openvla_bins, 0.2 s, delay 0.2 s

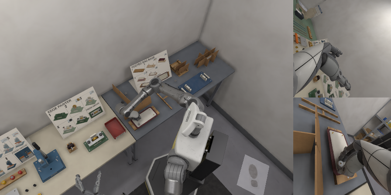R -108 189 1887, -5 54 84, 100 1 5, 25, tips 15 30 134, 26 71 135, 7 71 135, -11 44 71. L -326 438 1187, -18 -91 37, 98 -14 12, 104, tips 9 10 133, 25 -112 135, 7 -113 135, -11 -113 131. Base. Camera 1735, 4 -54 -84

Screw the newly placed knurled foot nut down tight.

128 128 128 128 128 128 42 128 129 128 128 126 128 128 126 128 128 128 128 128 128 128 128 128 128 255 128 128 128 128 128 128 128 128 128 128 128 128 128 128 128
